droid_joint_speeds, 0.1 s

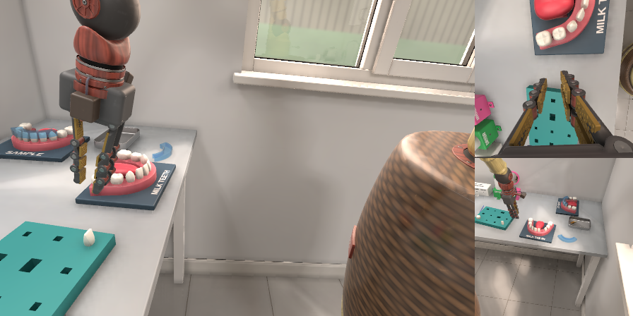R joints -13 22 42 83 -2 18 -100, 650 139 904, 24 4 -97, -89 -40 -24, 26. Torso joints 302. Camera 258 409 1153, 35 -84 -42, -90 -43 10

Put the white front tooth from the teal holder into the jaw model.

[-0.32, 0.19, -0.16, -0.13, -0.01, 0.69, 0.51, 0.80, 0.000]
